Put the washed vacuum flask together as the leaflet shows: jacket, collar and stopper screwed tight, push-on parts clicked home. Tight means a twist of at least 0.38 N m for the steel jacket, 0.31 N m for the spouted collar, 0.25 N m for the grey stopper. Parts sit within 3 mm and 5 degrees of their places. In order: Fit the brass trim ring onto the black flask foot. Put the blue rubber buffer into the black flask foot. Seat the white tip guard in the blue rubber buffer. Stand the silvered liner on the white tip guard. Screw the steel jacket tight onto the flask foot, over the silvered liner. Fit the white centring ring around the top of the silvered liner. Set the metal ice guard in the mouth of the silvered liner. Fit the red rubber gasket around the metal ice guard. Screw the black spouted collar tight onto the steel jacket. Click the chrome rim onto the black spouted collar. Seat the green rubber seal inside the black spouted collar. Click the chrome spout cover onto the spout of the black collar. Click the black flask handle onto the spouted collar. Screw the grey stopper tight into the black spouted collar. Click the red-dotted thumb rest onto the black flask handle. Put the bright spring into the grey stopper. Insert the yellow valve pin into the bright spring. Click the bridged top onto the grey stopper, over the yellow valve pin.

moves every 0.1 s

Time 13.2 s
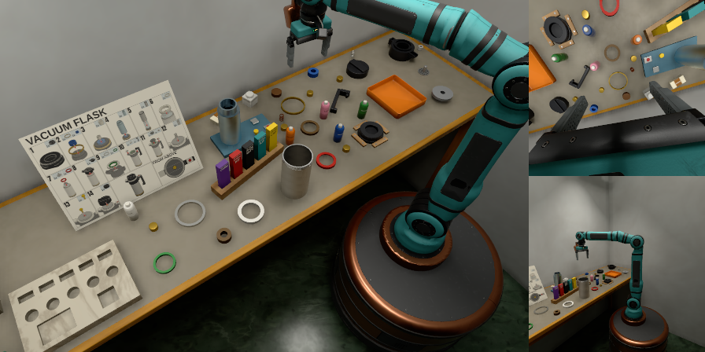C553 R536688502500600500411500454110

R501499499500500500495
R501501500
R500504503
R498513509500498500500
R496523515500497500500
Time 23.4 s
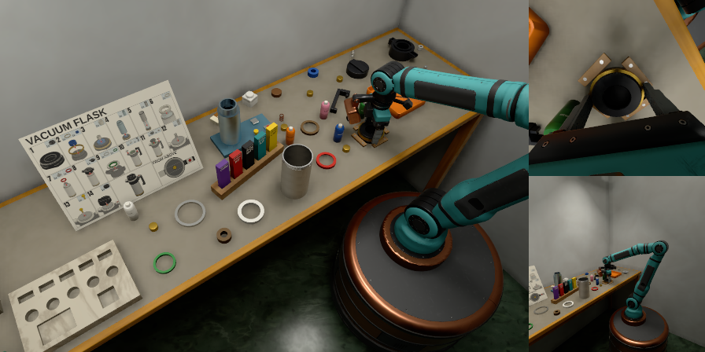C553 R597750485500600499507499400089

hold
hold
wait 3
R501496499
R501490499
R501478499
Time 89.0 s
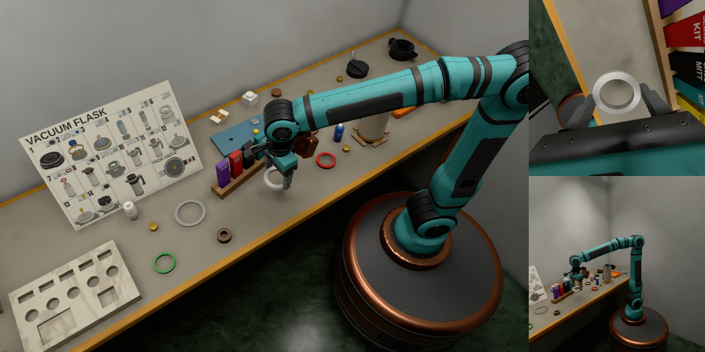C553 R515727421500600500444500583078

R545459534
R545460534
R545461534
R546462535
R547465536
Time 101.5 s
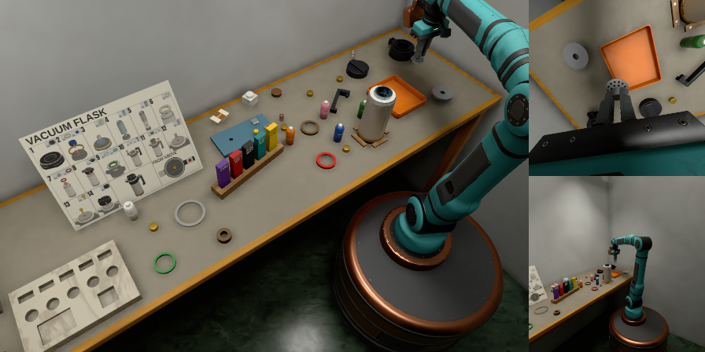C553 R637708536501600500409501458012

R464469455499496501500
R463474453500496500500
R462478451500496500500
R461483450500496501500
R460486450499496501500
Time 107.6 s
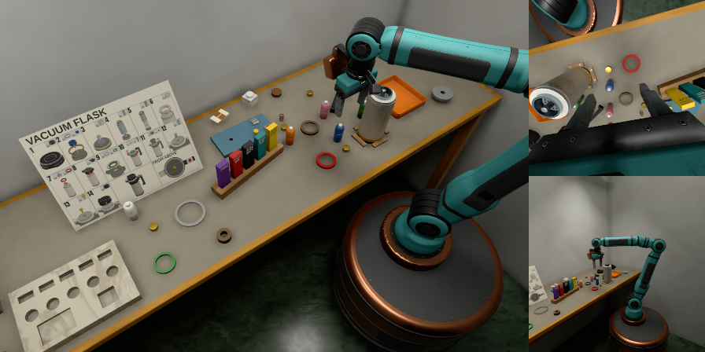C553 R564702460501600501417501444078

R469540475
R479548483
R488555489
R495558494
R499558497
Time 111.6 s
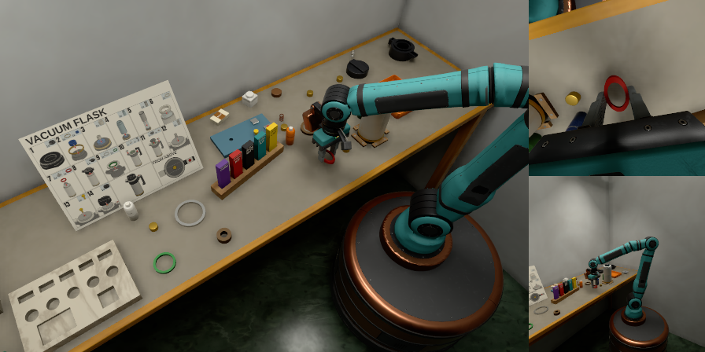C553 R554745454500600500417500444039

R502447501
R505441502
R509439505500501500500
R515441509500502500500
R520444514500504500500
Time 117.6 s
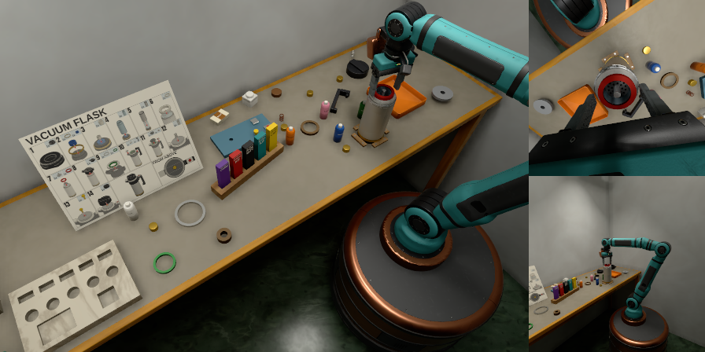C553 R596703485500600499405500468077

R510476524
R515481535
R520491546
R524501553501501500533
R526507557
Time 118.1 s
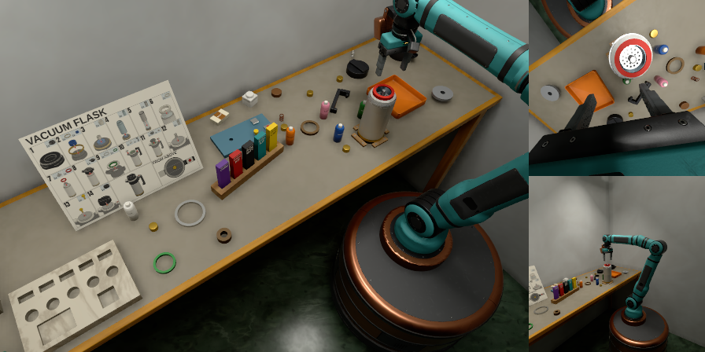C553 R603696501500600499405499468083

R527510558
R527510558
R526511558
R526512557
R526514557501501499500
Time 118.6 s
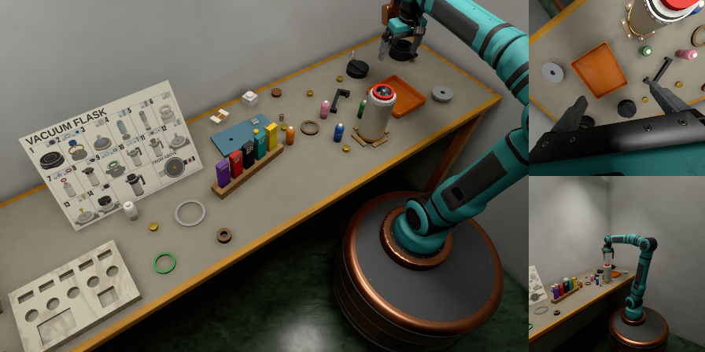C553 R614701527499600499405499469110

R526516557
R526518556
R526520556
R525521555
R525523555501501500500
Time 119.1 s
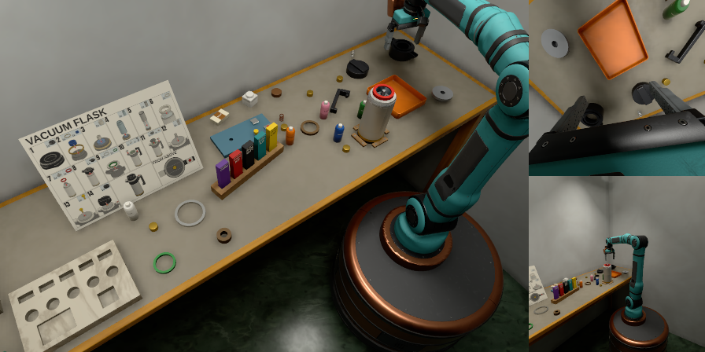C553 R626709552500600499405499470110

R524524554
R524525553
R523526553
R524527553500501499500
R523527553
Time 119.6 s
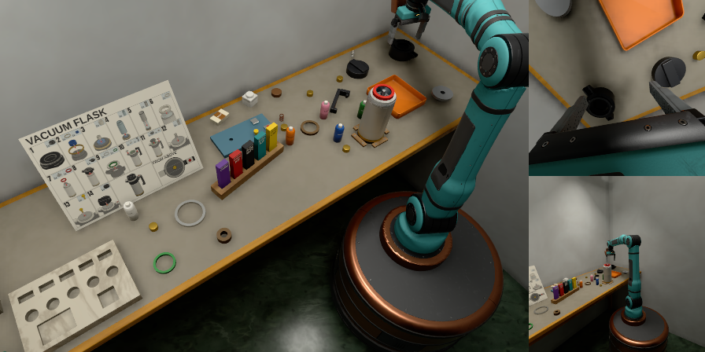C553 R636720576499600499404499471110

R523526552
R522525549
R519523541
R514521532
R508516519
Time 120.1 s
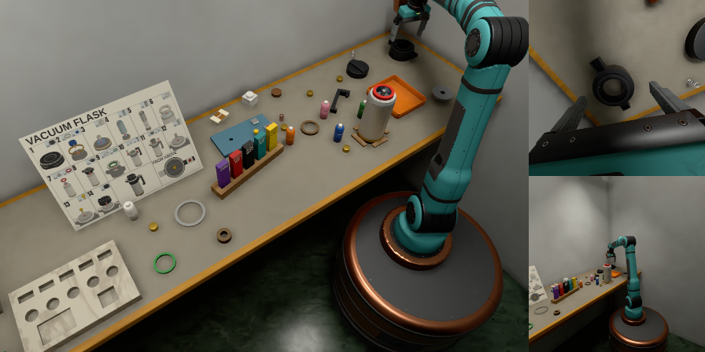C553 R646732597500600499404499471110

R504511510
hold
R500501500501501500500
hold
hold
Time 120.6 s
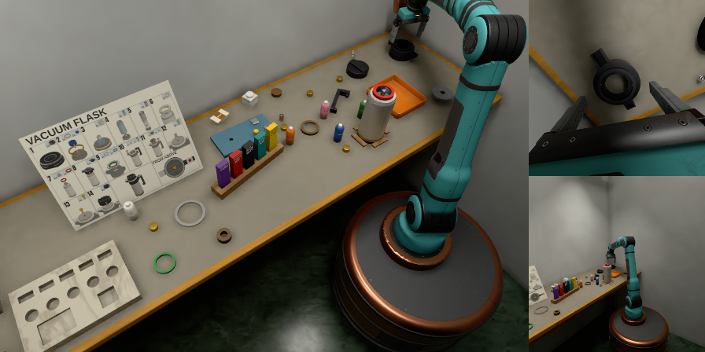C553 R647735600500600499404500472110

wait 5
R499498498
hold
hold
hold
R500503499
R500508498
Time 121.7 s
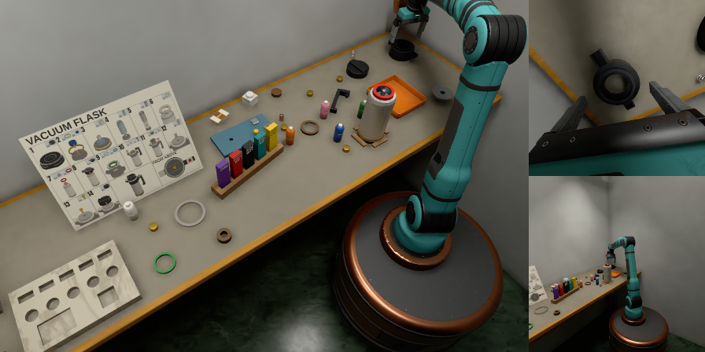C553 R647735600500600500404500472110

R500515498
R499518497
R499520498
R499519498
R500517499
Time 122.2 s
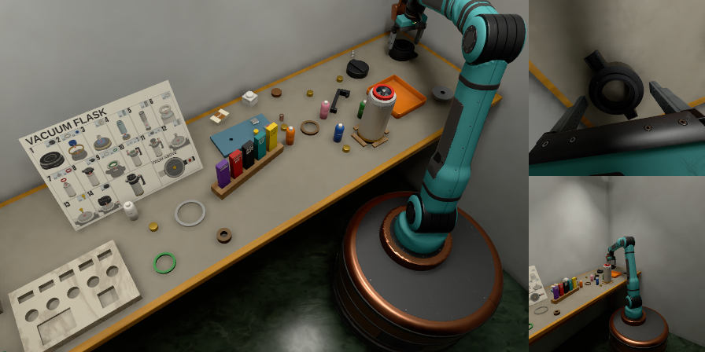C553 R646743599500600500404500472110

R500514499
hold
hold
hold
R500499499500501500460
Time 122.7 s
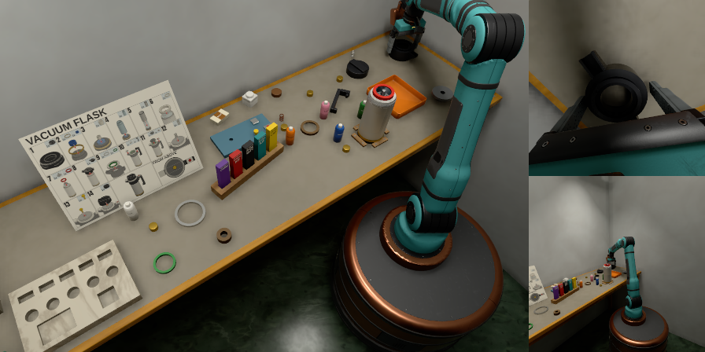C553 R647747599500600500404500472110

R500499499500501500460
R500499499500500500460
R499499499500500500490
R499499499500500500490
R499499499500500500490
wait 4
R500495498
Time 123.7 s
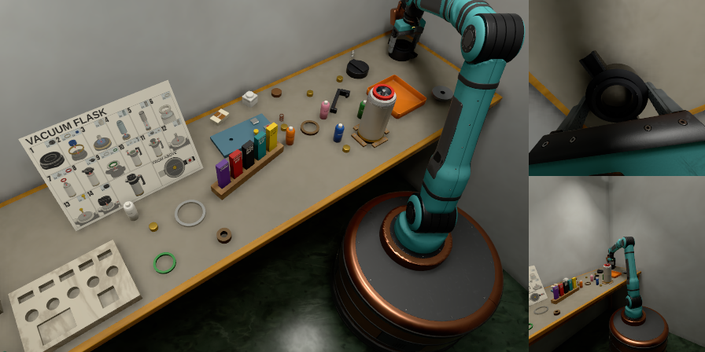C553 R646747599500600500404500473095

R500489498
R498478494501497500500
R495468489501492500500
R490459478500483500500
R487454469500476500500
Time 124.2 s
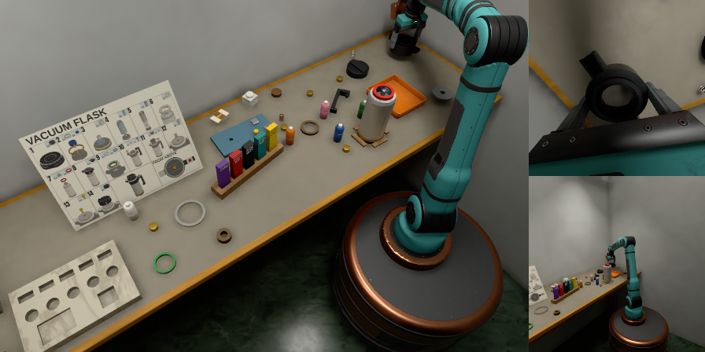C553 R645738596500600500407500464095

R483454459500468500500
R480456454500464500500
R478458451499461500500
R478459450499460500500
R478459449499460500500
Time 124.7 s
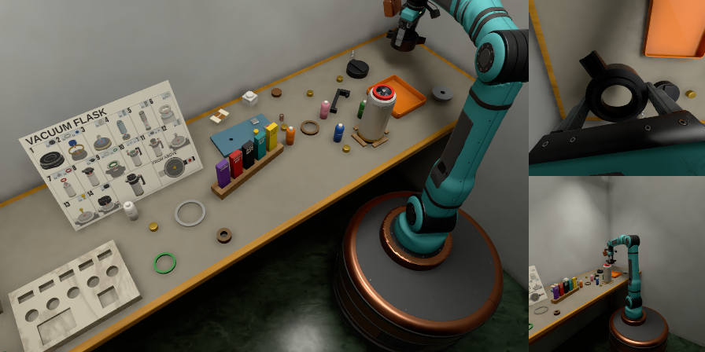C553 R637719577500600500439500420095

R478459449499460500500
R478459449499460500500
R478460449499460500500
R477462448499459501500
R477465447499458501500
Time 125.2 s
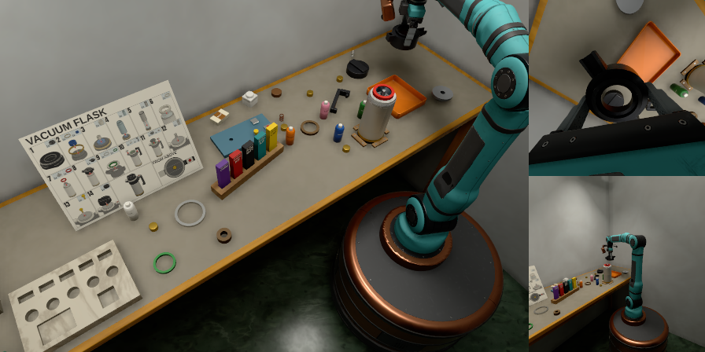C553 R627701554501600500497500400095

R477470447499458501500
R477475447500458500500
R477482447500458500500
R477488446499457500500
R477493446499457500500
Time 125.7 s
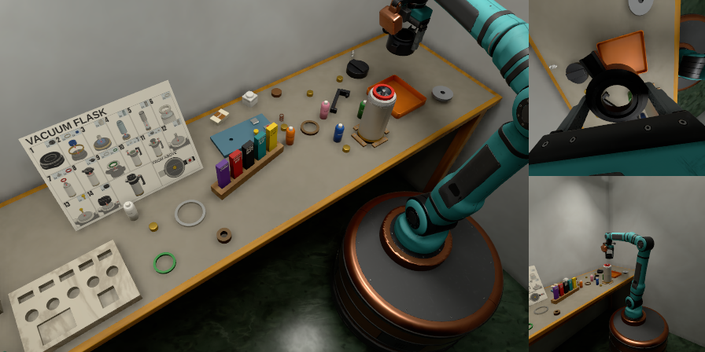C553 R617691531501600501559500419095

R477495446499457500500
R477497446499457500500
R477498446499457501500
R476499447499457501500
R477498447499457501500
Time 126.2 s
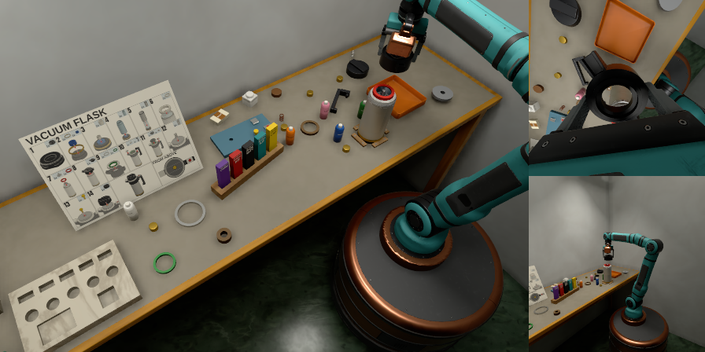C553 R606690507501600501596500473095

R477498447499458500500
R478499449500459500500
R482503457500466500500
R486506467499474501500
R491509480499484501500
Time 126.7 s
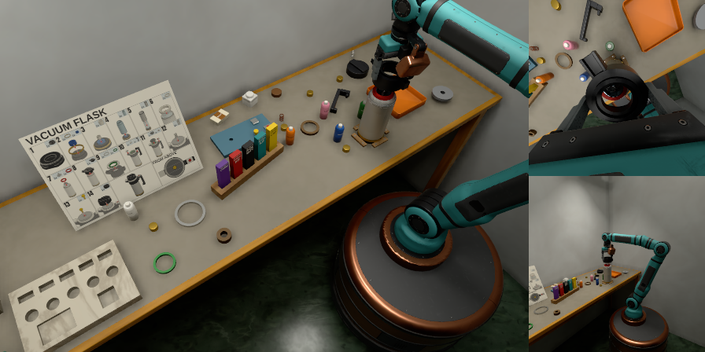C553 R597691487501600501595499530095

R495509490
hold
R500502499
hold
hold
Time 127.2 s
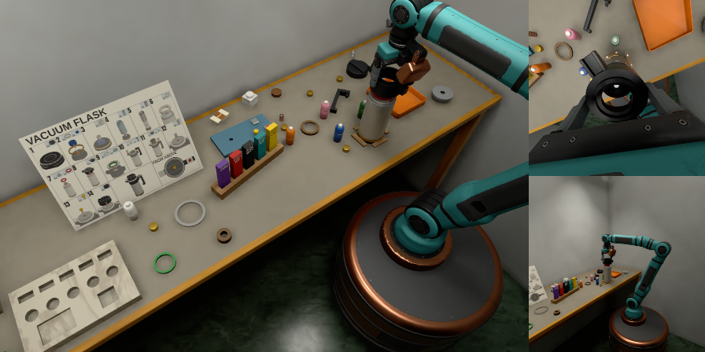C553 R596694485500600500593500536095

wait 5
R500500500
hold
hold
hold
hold
R501501500
R501503500
R501505500
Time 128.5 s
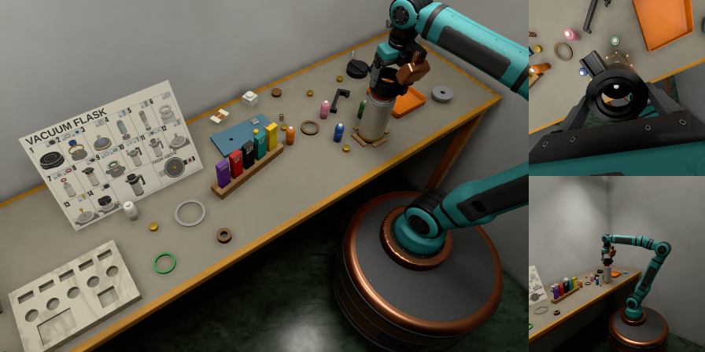C553 R596694485500600500593500536095

R500505499
R500505499
R500505499
R500506500
R500506500
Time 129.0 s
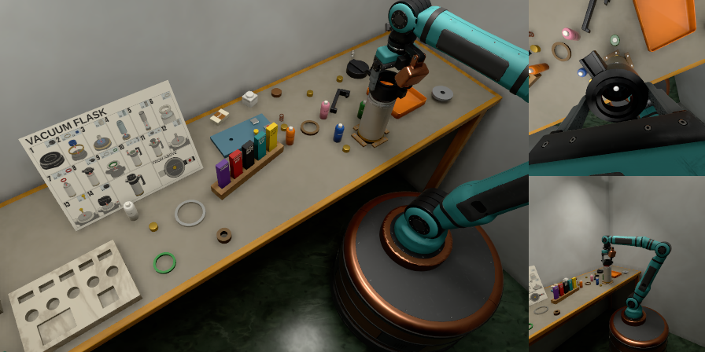C553 R596697485500600500593500536095

R500506500
R501506499
R501506499
R501506499
R500506499
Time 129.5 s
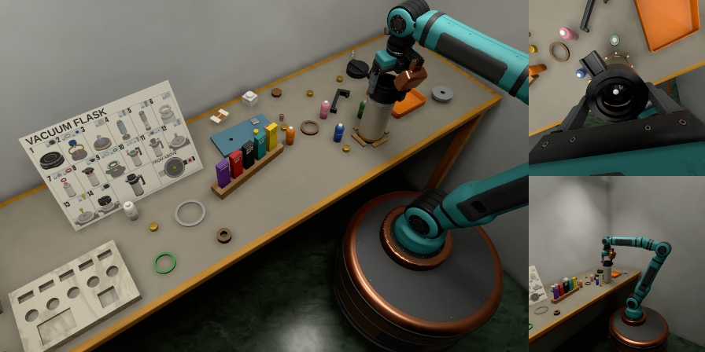C553 R596700485500600500593500536095

R500506500
R500506500
R500506500
hold
hold
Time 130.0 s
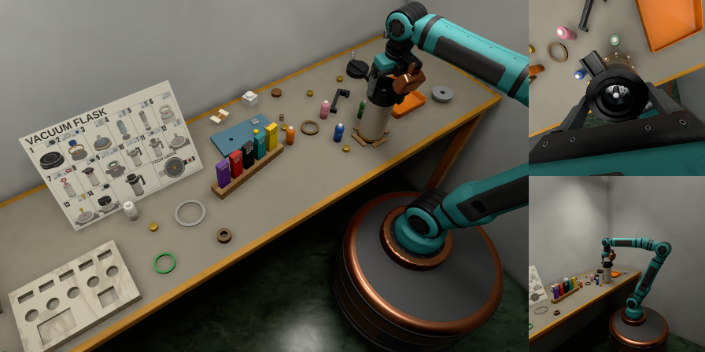C553 R596703485500600500593500536095

R500500499501504500500
R500500499501522500500
R501501499500544500500
R501501500500559500500
R501501500500564500500
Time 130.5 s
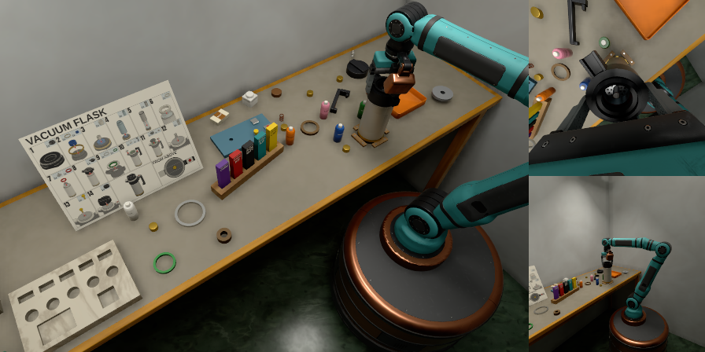C553 R596703485500600501600500494095

R500501499500565500500
R501501499500565500500
R501501499500565500500
R501501499500565500500
R500501499500565499500
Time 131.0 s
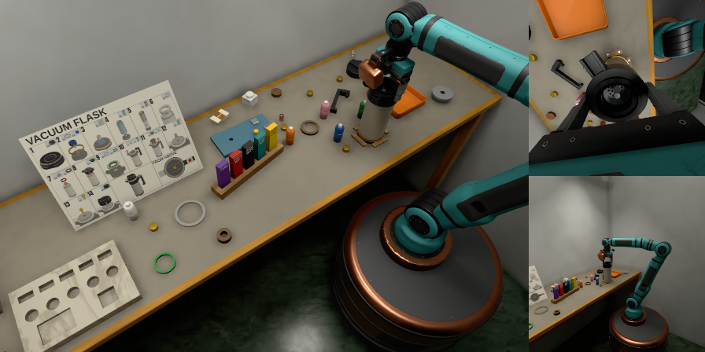C553 R596703485500600500549500413095

R500501499500565499500
R500501499500566500500
R501501499500567500500
R500501499500568500500
R500501499500568500500
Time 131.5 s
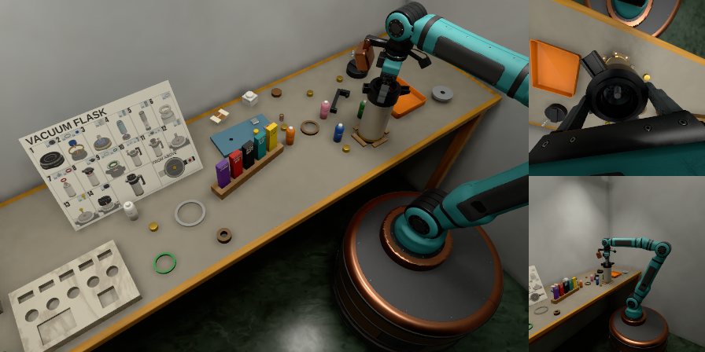C553 R596704485500600499451500413095

R500501499500567500500
R500501499500566500500
R500501499500566500500
R500501499500565500500
R500501500500565500500
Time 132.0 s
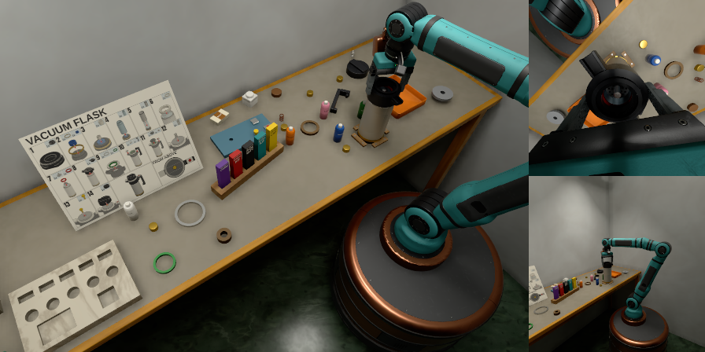C553 R596704485500600499400500497095

R500501500500565500500
R500501500500565500500
R500501500500565500500
R500501500500565500500
R500501500500565500500
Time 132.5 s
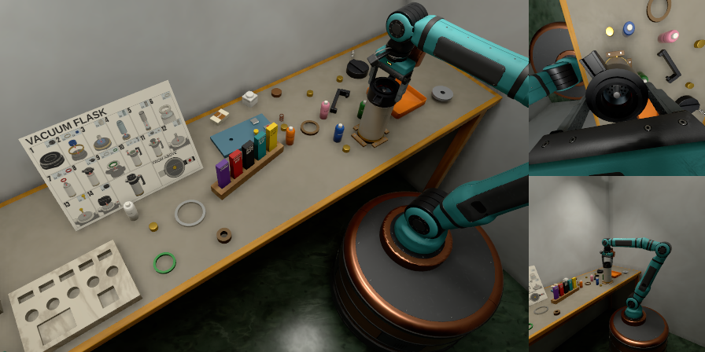C553 R596704485499600500443500582095

R500501500500565500500
R500501500500565500500
R500501500500564500500
R500501500500556500500
R500501500500544500500
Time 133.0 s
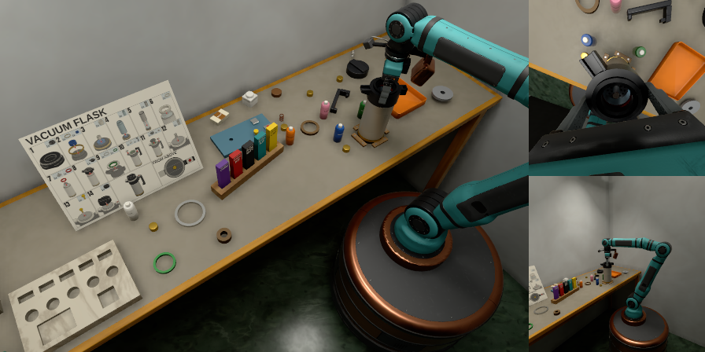C553 R596704485499600501536500593095

R500501500500527500500
hold
R500501499500504500500
hold
hold
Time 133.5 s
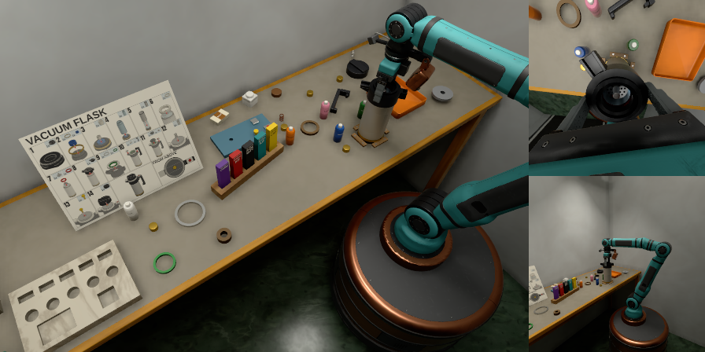C553 R596704485500600501558500582095

R500499500
hold
hold
R500499499
R500499499500500500515
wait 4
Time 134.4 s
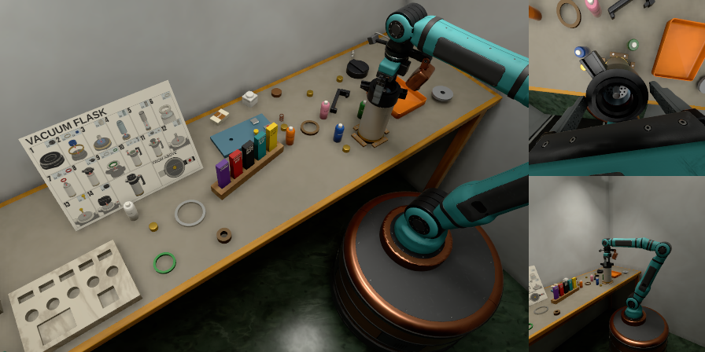C553 R596704485500600501558500582110

hold
hold
R501491500
R501480500
R501478499
R500486499500499500500
